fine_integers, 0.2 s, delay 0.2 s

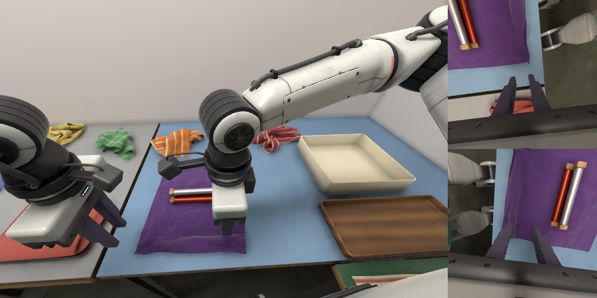R 312 -70 63, 1 0 -100, 98 -21 0, 45. L 341 164 71, 1 0 -100, -98 21 0, 28. Base. Head -15 42. Camera 151 -22 427, 72 -19 -67, -26 -97 0
31205,-6994,6283,24413,19741,79,4472,34052,16400,7062,-19753,24342,-4,2779,0,0,0,-2632,7322

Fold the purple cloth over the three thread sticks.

28217,-7996,3679,24428,19767,-19,4472,32733,12562,3730,-19754,24358,-30,2779,2,-5,4,-2643,7322
